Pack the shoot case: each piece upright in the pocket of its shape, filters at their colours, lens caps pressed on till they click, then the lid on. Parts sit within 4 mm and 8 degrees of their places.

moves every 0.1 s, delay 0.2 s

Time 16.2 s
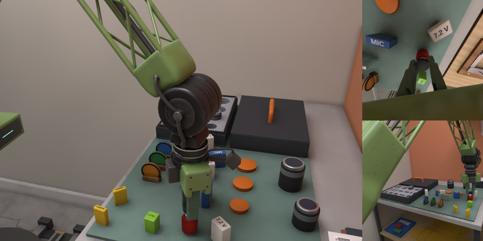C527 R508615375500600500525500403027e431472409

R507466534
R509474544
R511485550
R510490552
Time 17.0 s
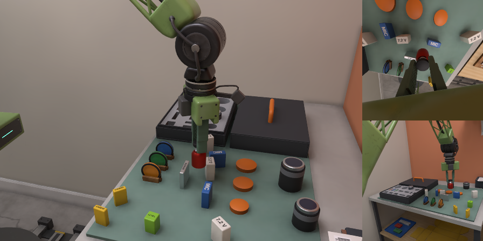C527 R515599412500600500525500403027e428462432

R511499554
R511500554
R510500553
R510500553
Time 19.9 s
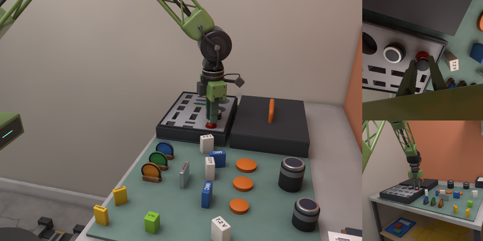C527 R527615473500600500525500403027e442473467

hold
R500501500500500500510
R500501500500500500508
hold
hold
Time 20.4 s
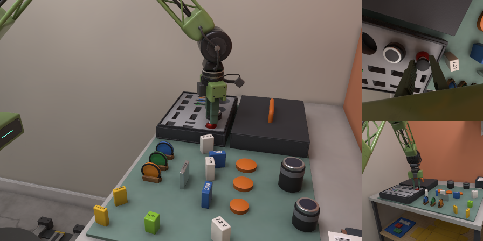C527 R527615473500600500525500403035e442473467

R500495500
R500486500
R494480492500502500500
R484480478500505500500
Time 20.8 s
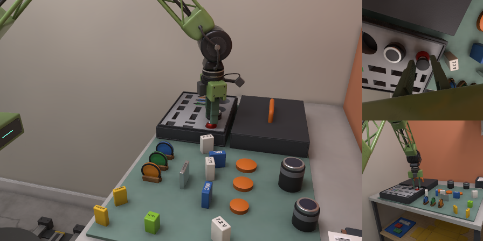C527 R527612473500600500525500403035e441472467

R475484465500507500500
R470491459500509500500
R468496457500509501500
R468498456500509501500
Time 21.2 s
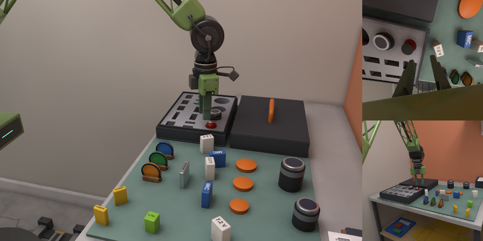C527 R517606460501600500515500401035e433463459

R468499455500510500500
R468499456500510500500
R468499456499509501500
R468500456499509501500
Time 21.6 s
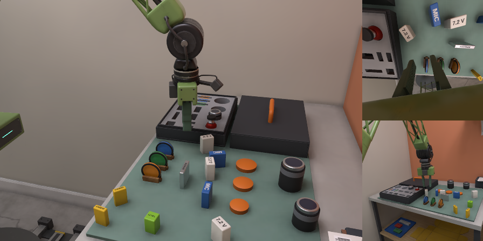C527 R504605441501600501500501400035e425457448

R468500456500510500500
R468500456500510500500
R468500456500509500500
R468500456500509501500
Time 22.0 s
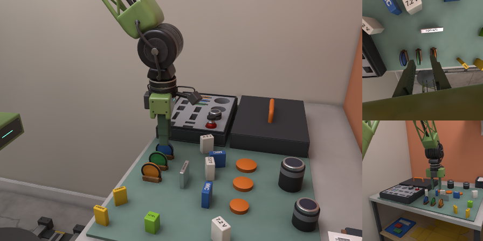C527 R490605421501600500486501401035e417453437

R468500456499509501500
R468501456499510500500
R468502456500510500493
R468506456500509500500
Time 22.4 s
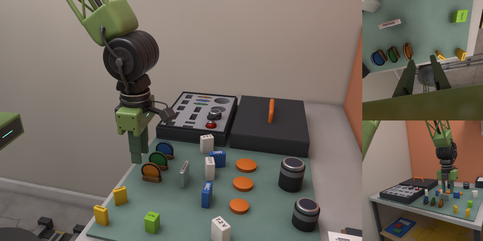C527 R476605402500600500472500404035e410450426

R471512460500508501500
R473517465499508501500
R481521473499506500500
R488521484500504500500
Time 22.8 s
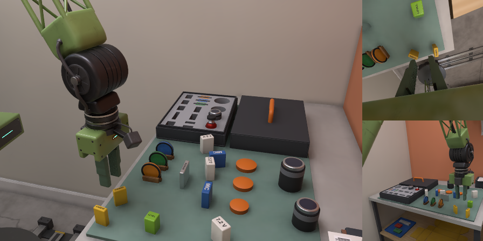C527 R463610384500600500460500408028e406451414

R495517493
R499511498
R500504500
R500502500
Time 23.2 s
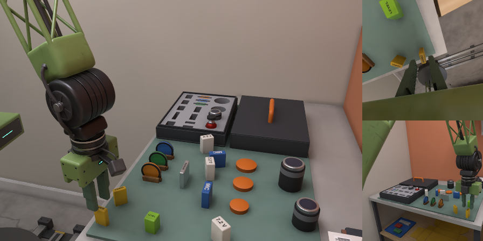C527 R460617380500600501457501410028e409455408

hold
hold
hold
R501504499500499500500
R501508499499498500500
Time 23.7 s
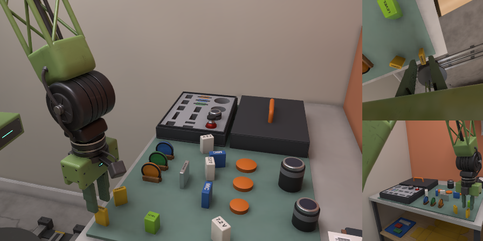C527 R460618380500600500457500410028e409455408

R501512500
R500513501500500500500
R500512500
R500508499
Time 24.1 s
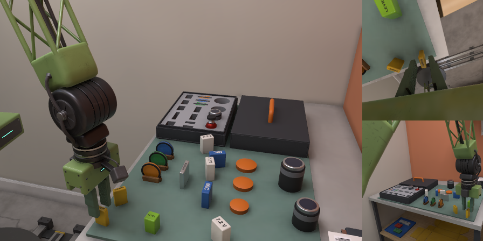C527 R461623380500600500458500409028e412458407

R500504500
hold
hold
R500500500500500500472
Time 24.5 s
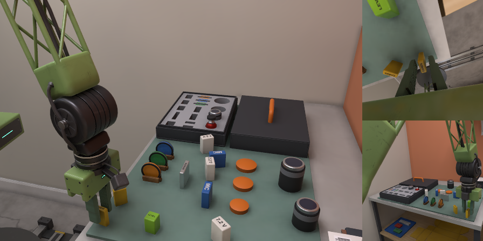C527 R461625380500600500458500409028e414459406

hold
hold
hold
hold
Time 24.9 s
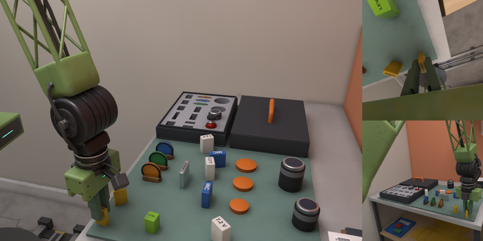C527 R461625380500600500458500409011e414459406

hold
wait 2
R501491501
R502480503
R505468511500499500500
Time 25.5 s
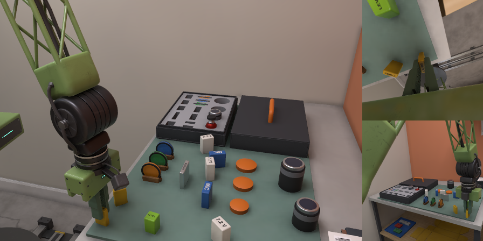C527 R461624380500600500458500409011e413458406

R511463520
R517467533500498500500
R522475541500498500500
R525485546500498500500
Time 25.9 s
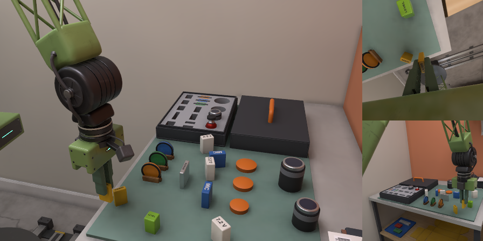C527 R465609389500600500460500409011e406450417

R525491548501498500500
R526497549501497500500
R526499550500497500500
R526500550500498500500
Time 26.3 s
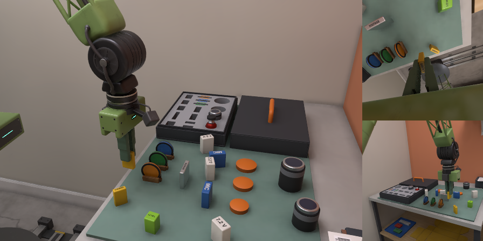C527 R476605409500600500463500407011e409449430

R526500550501498500500
R526500549501497500500
R526500549
R526500550500498499500
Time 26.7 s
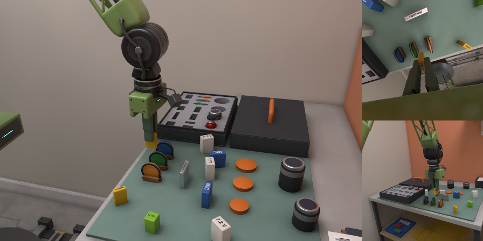C527 R487605431499600500466499406011e416451443

R526501550500497499500
R526501549501497500500
R526503548501498500500
R524505546500498500500
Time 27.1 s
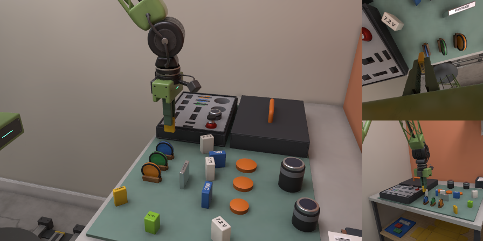C527 R498605453500600500470500405011e422455455

R522508542500498500500
R517510531
R510512520501499499500
R505510510
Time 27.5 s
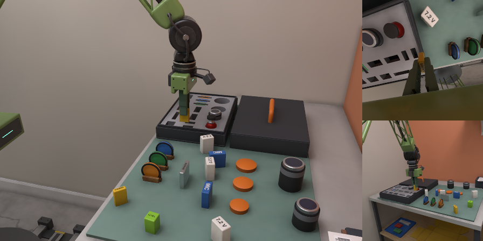C527 R507608470499600499472499404011e429460466

R501506504
R500503500
hold
hold
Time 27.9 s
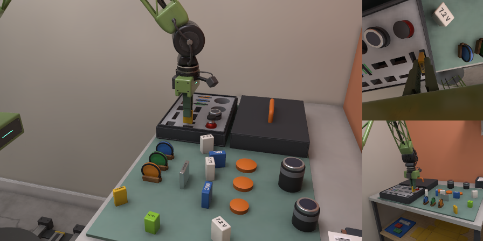C527 R508611473500600500473500404011e431462467

hold
R500504500
R500507499
R500508499
R500507500
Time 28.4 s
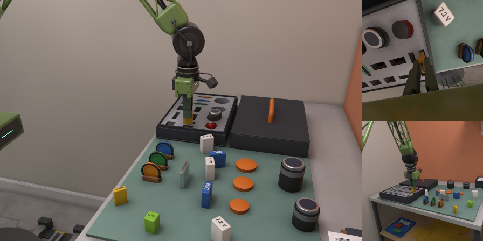C527 R508613473500600500473500404011e432463467

R500510500
R500512500
R500510500
R500507500
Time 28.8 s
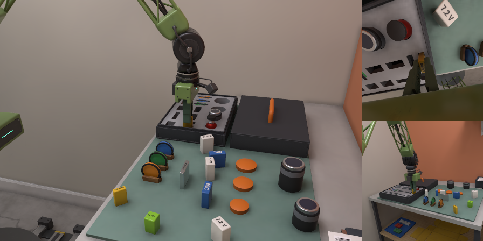C527 R508617473500600500473500404011e434465467

R500504500
hold
hold
R500500500500500500510
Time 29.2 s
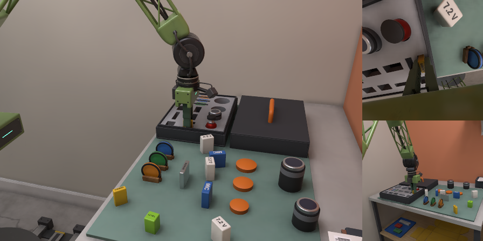C527 R508619473500600500473500404011e435466467

R500500500500500500508
hold
hold
R500500500
R500491500
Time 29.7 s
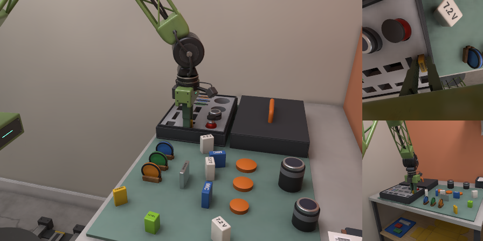C527 R508619473500600500473500404019e435466467

R500481498
R502472485
R504471471500500500508
R505478458
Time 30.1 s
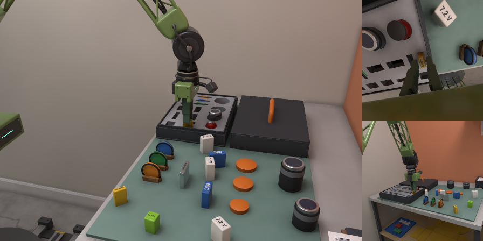C527 R509612470500600500473500404019e431462466

R506487451500500500513
R507494446
R506496445500500500510
R506498446
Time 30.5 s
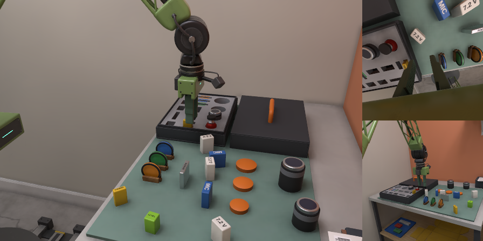C527 R511605450500600500473501404035e429460454

R507500446499500500510
R506501446
R506502446500500500509
R506504446500500500500
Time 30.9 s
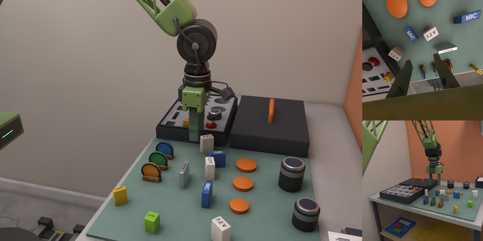C527 R514604427500600500473500404052e430463440

R507507447
R506513453
R504518460
R503520473
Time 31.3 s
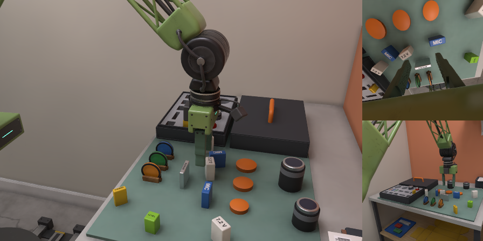C527 R517608404500600501473501404060e433468427

R502519485
R501513495
R500507499
R500503500
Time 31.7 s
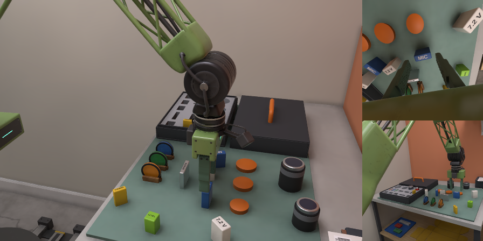C527 R518615396500600500473500404060e437473421

hold
hold
hold
R500505501
R500509501
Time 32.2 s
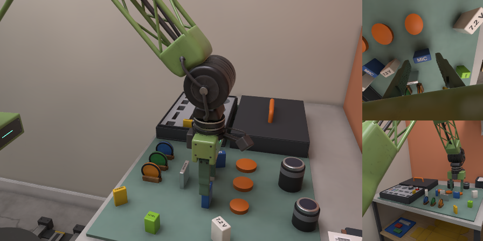C527 R518616396500600500473500404060e437474421

R501513500
R501513500
R500512500
R499509500
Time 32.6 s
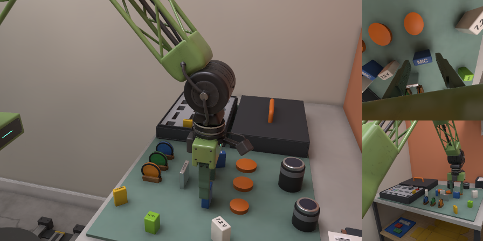C527 R518620396500600500473500404060e440476421

hold
hold
R500500500500500500460
R500500500500500500460
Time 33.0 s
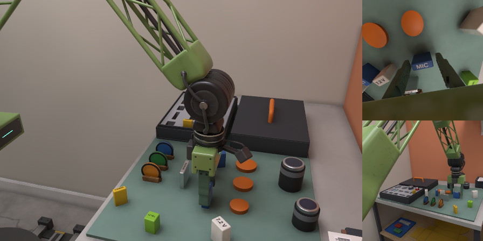C527 R518623396500600500473500404060e441477420

R500500500500500500460
R500500500500500500460
R500500500500500500490
R500500500500500500490
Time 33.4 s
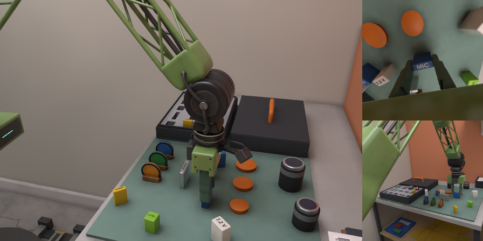C527 R518623396500600500473500404043e441477420

R500500500500500500490
hold
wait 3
R500491501
R500481503
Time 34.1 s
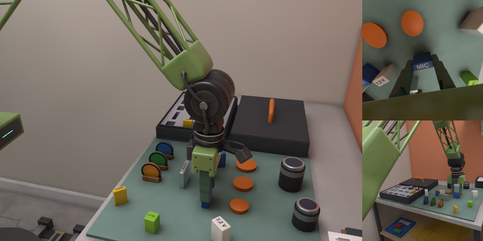C527 R518623396500600500473500404043e441477420

R500468509
R500462516
R498462529
R498468539
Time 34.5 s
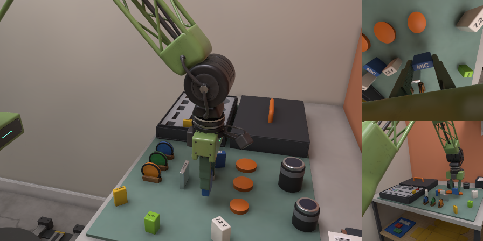C527 R518611400500600500473500404043e435471424

R498478547
R498486550
R498493553
R498496554
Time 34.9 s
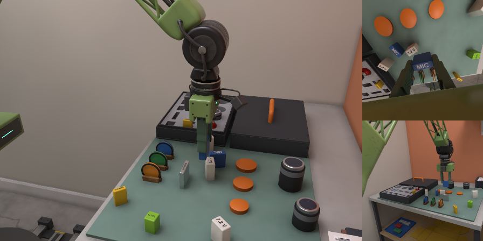C527 R517601419500600500473500404043e430463437

R498499554
R498500553
R498500553
R498500553
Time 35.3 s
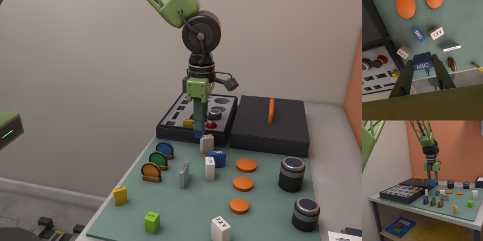C527 R516600443500600500473500404043e429461450

R498501554
R497501554
R498503553
R498505552
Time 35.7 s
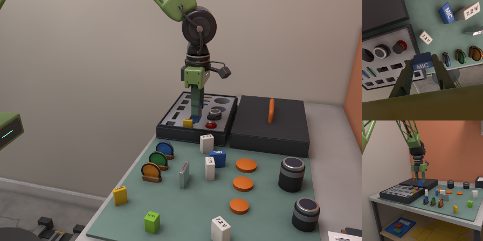C527 R515600466500600500473500404043e428460463

R498510548
R498513541
R499516528
R500516516
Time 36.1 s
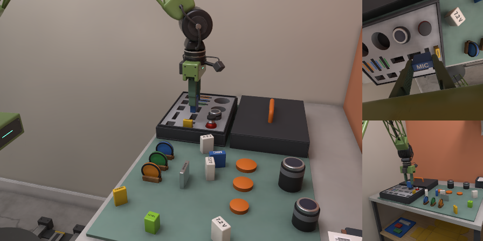C527 R514604487500600500473500404043e430462475

R500512506
R500507502
hold
R500501500
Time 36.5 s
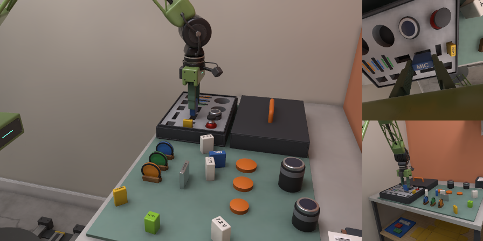C527 R513609491500600500473500404043e432465477

hold
hold
R500503499
R499506499
R500508499
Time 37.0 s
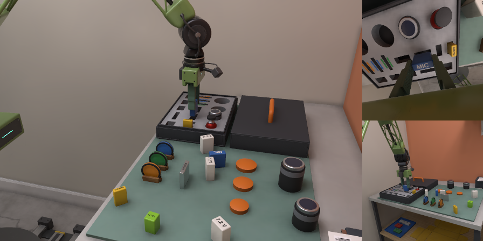C527 R513610491500600500473500404043e433465477

R500508500
R500511500
R500513500
R500512500
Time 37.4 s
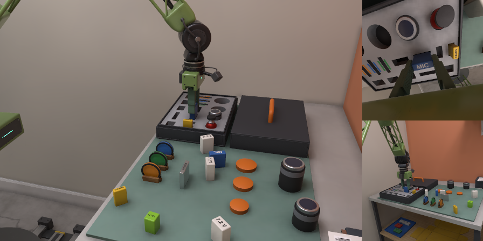C527 R513614491500600500473500404043e435467478

R500508500
hold
R500501500
hold
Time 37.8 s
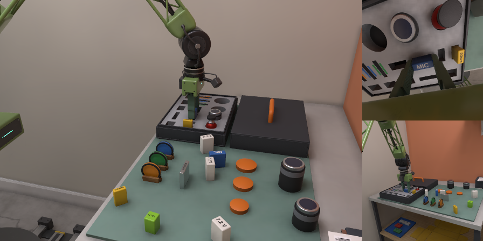C527 R513618491500600500473500404043e437469478

hold
R500500500500500500510
R500500500500500500508
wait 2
R500494500
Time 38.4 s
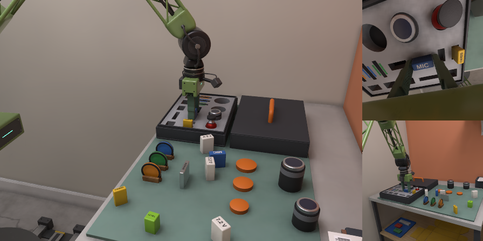C527 R513618490500600500473500404051e437469478

R500484500
R496476491500498500500
R488475475500494500500
R481480461500491500500
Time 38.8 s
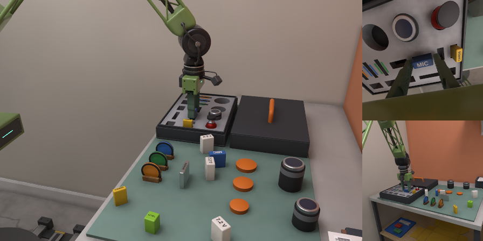C527 R513613490500600500473500404051e433465477

R477487454500490500500
R476494451500489501493
R475497450500488501500
R475499450500488500500
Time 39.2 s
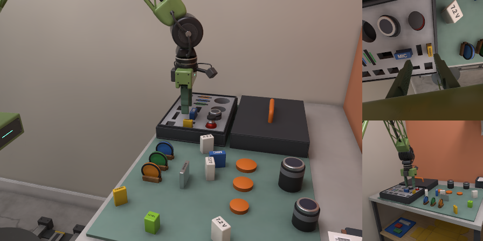C527 R505606473500600500486500401051e425457465

R475499450499489500500
R476500450499489500494
R476500451500489500500
R475499450500489501500
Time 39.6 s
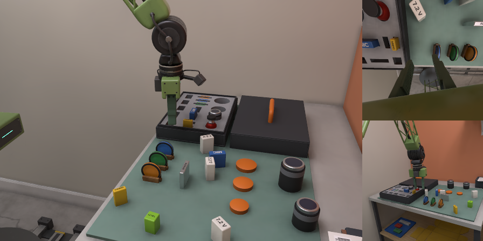C527 R494605451500600500504500400042e419453453

R476500450499488501500
R476501450499488500500
R475500450500489500500
R475502450500489500490
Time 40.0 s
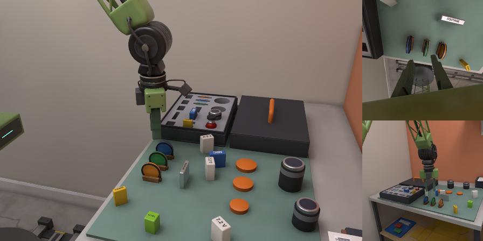C527 R484605429500600500522500402038e414450440

R476506451499489500500
R477511454499489500500
R480517458499490501500
R484521468500493501500
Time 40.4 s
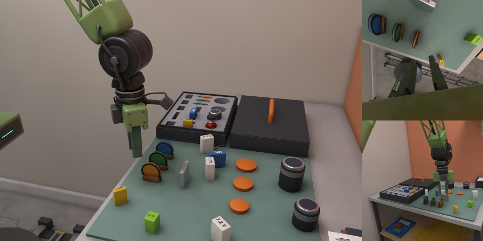C527 R473607408501600500538500407028e410450427

R491521482500496500500
R496517492
R499512497
R500506499
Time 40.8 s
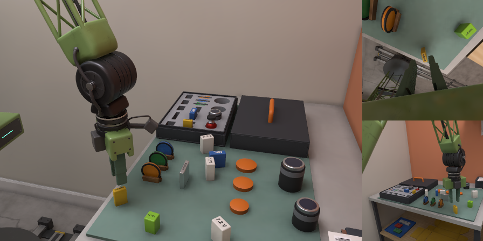C527 R468616396500600501546500411028e413454419

hold
hold
hold
R500504501500499500500
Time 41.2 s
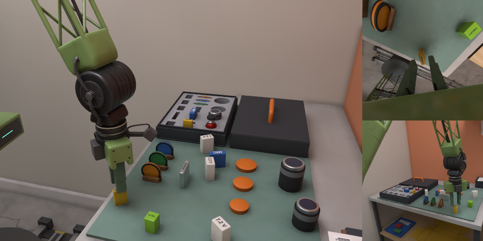C527 R468618396500600500546500411028e414455418

R501508501
R501512501
R500513500
R500511500
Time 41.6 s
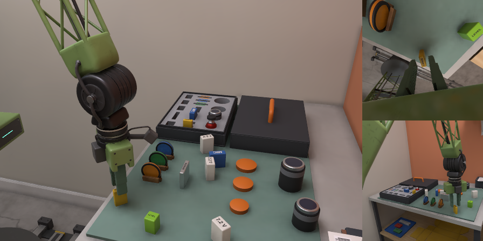C527 R468621396500600500547500412028e416457418

R500508500
R500505500
hold
hold
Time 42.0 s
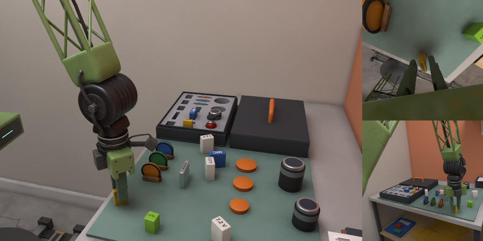C527 R468625396500600500547500412028e419459417

R500499500500500500472
hold
R500500500
hold
hold
